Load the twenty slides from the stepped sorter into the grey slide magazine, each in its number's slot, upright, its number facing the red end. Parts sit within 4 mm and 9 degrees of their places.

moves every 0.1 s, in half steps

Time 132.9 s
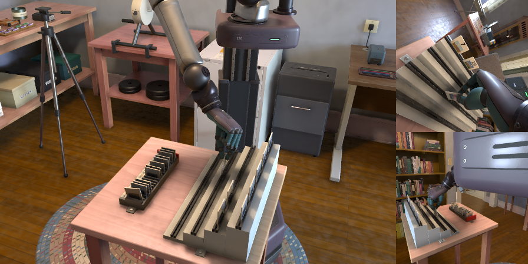C530 R523650476486591460594499465000t515541624i516554626m506545563r490543556l478542551e466540554

R506514507449502517500
R504512506460502513500
R502512505470500509500
R502510505482500506500
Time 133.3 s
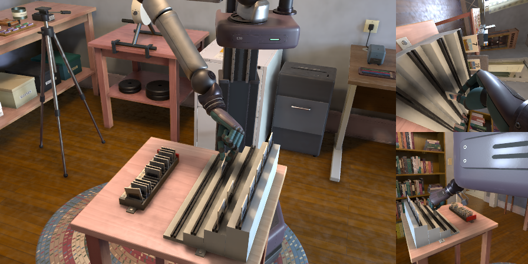C530 R523651476478575438594498465000t515541624i516554626m506545563r490543556l478542551e461553563

R501508503492500503500
R502508501
hold
hold
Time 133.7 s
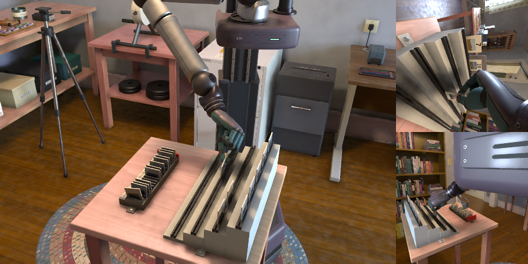C530 R523652476477573436594499465000t515541624i516554626m506545563r490543556l478542551e461556564

hold
hold
R499502502498502495500
R497500501496504490500
R497498503495506485500
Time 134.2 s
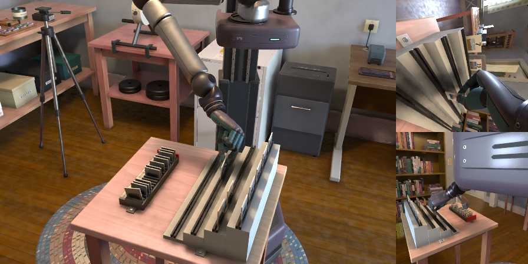C530 R523652476478573435593496464000t515541624i516554626m506545563r490543556l478542551e460559567

R497498503495506487500
R499502502
hold
R502506501
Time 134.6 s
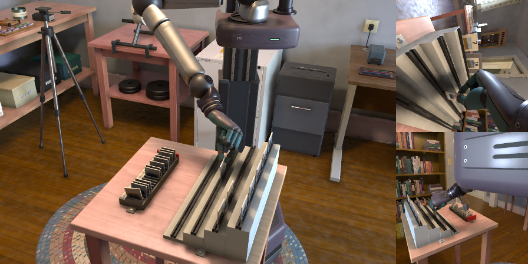C530 R523652476481573434592490462000t515541624i516554626m506545563r490543556l478542551e460565573

hold
hold
R501504503
hold
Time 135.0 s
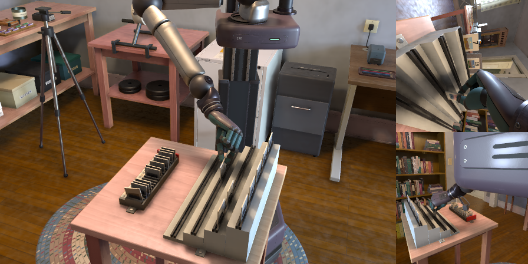C530 R523653476481573434592490462000t515541624i516554626m506545563r490543556l478542551e460566574

hold
hold
hold
R502500501
hold
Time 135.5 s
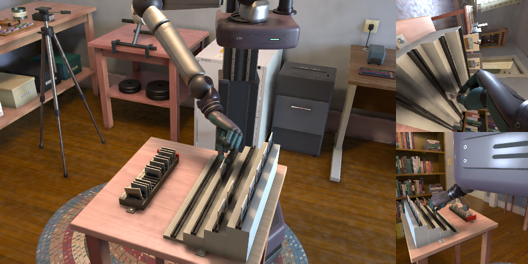C530 R523653476481573434592490462000t515541624i516554626m506545563r490543556l478542551e460566574

hold
R504502502
hold
R503504503
R503504503
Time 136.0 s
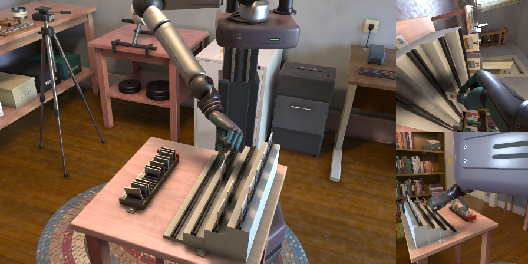C530 R523653476481573434592490462000t515541624i516554626m506545563r490543556l478542551e460566573

R503504503
R503504503
R503506503
R500508504497500501500
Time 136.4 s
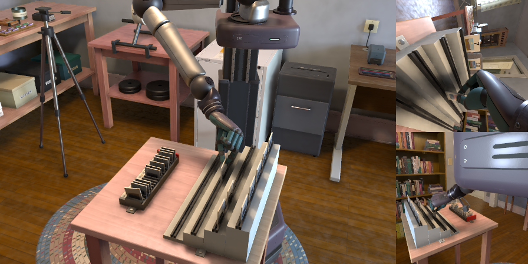C530 R524653476481573434592490462000t515541624i516554626m506545563r490543556l478542551e460567573

R500508504493500501500
R500510504490500502500
R501510503485500505500
R503512503484500506500
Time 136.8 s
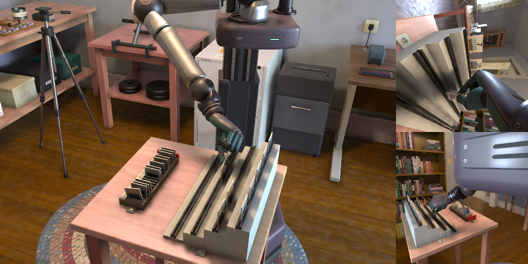C530 R524655477480569431592489463000t515541624i516554626m506545563r490543556l478542551e460572578

R501512503484500506500
R501510503487500505500
R501508503
R501506503495500502500
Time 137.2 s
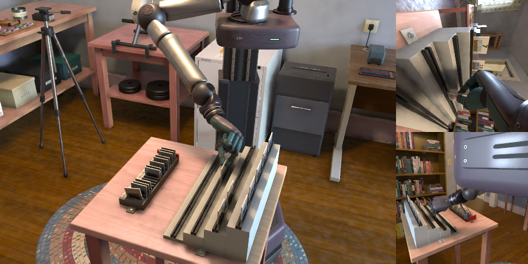C530 R524656477478563425592489463000t515541624i516554626m506545563r490543556l478542551e462580584

hold
hold
hold
Rt501507498i501492497
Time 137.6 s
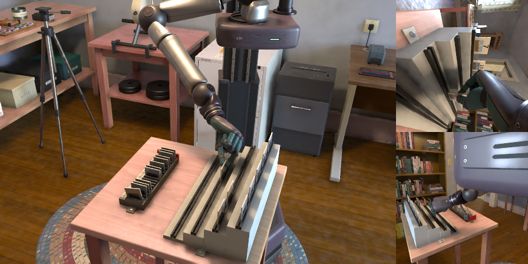C530 R523656477478562425592489463000t515541624i516554626m506545563r490543556l478542551e462582585

Rt500502499i500497499
Rt500499500i500501500
Rt500497500i499503500
Rt500495500i499505500
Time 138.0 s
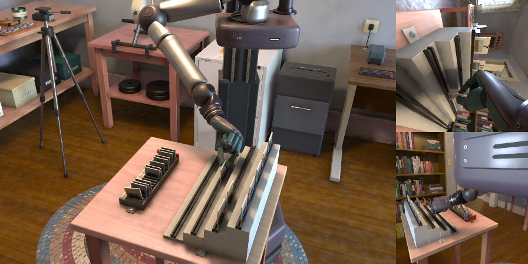C530 R523656477478562425592489463000t514538624i516556625m506545563r490543556l478542551e462582585

Rt501482499i499517499m500498503r500498504l501498503
Rt500475500i499524500m500499503r500499503l500499503
Rt500480500m500499507r500498507l501498506
Rm500500506r500499504l500499504
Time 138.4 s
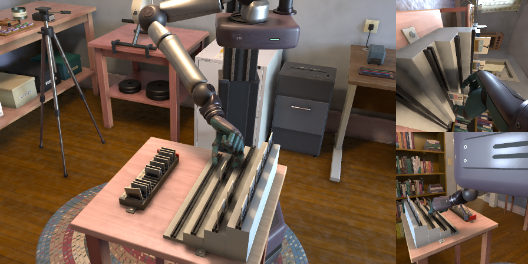C530 R523656477478562425592489463031t515515624i515579625m506544569r490541561l478540555e462582585

Rm500500506
Rm500500504r500500502l500500502
hold
Rr500500502
Rm500500501r500500502l501500501
hold
R502498505r500499501l500500501
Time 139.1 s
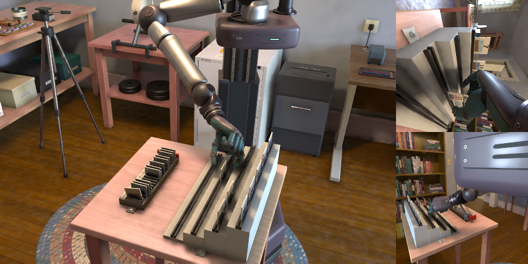C530 R523656477478562425592489463034t515513624i515580625m506543574r490541565l479540559e462582585

R503492508r500499501
R505482515
R506474518501502498500
R506466516502508494500
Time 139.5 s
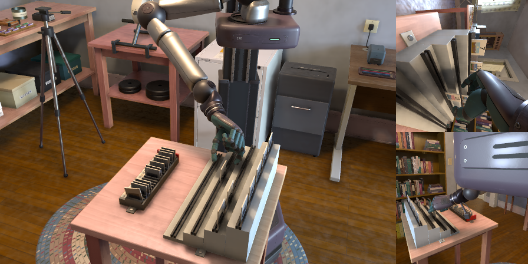C530 R524654479478562425592489463034t515513624i515580625m506543574r490540566l478540559e461578585

R506464511507518490500
R506468502510532481500
R502476494516546472500e497452446
R501482487522560464500e502470444
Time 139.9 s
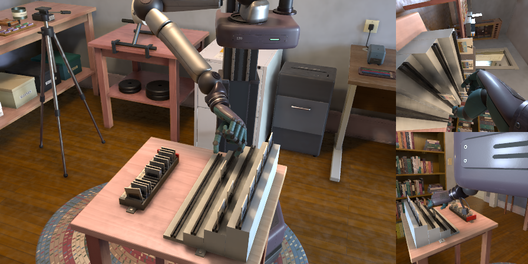C530 R525648480473569432583482448034t515513624i515580625m506543574r490540566l478540559e459569578

R498486484527570457500e507478438
R497488481528576453500e512488436
R496490479529580452500e512496440
R494494478529580452500e514506447
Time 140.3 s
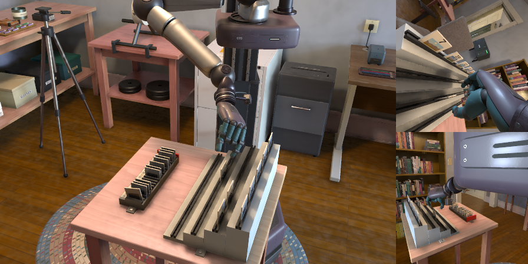C530 R524646477470586458547475415034t515513624i515580625m506543574r490540566l478540559e461567568

R494498478528578453500e515518454
R493500480528574455500e513522464
R493502482526568459500e513522469
R494506484522560464500e513524475
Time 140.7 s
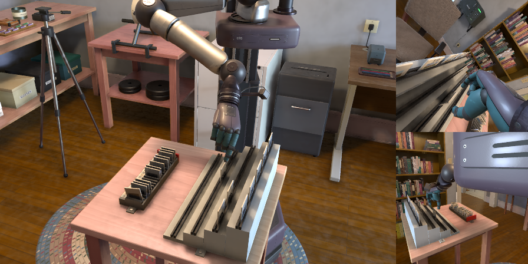C530 R523646474483597485499485401034t515513624i515580625m506543574r490540566l478540559e464571561

R494508489519550471500e511520479
R495508491515540476500e511520485
R496508494510532481500
R498508495507522488500
